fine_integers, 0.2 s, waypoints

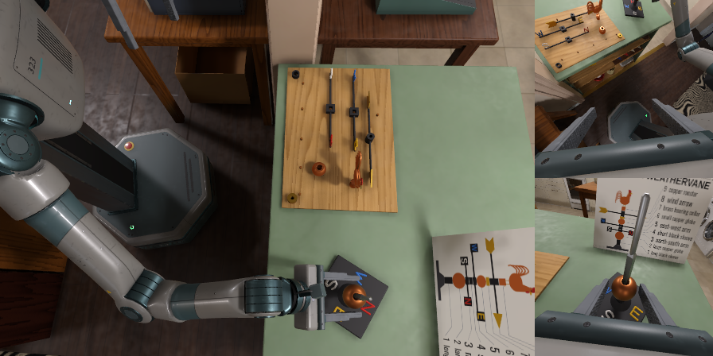R 718 -606 912, 76 -14 -63, -17 -98 0, 69. L 358 58 1129, 7 -43 -90, -64 -71 29, 128. Base. Camera 571 -558 1780, -1 30 -95, 99 -15 -6
71833,-60559,91192,27602,-2418,13129,6928,35803,5786,112943,25760,-9084,2981,12800,0,0,0

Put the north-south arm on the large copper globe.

71372,-60434,91527,27587,-2412,13147,6928,35818,5782,112942,25754,-9083,2992,12800,0,-1,2
